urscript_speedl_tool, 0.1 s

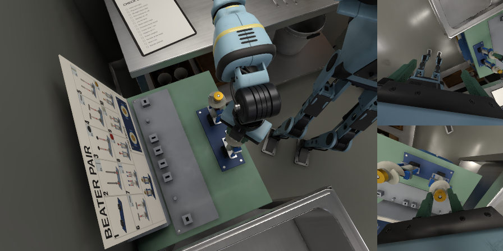R 128 635 200, -1 100 0, 82 0 -58, 36. L 483 374 103, 0 100 0, -94 0 34, 110. Base. Camera 1629, -1 94 34, 100 1 0

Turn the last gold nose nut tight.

speedl(in_tool([0.000, 0.000, 0.000, -0.01, -0.02, -0.26]), a=5) # right
rq_move(171) # right
speedl(in_tool([0.000, 0.000, 0.000, 0.00, 0.00, 0.00]), a=5) # left
rq_move(0) # left
set_base([0.000, 0.000, 0.00])
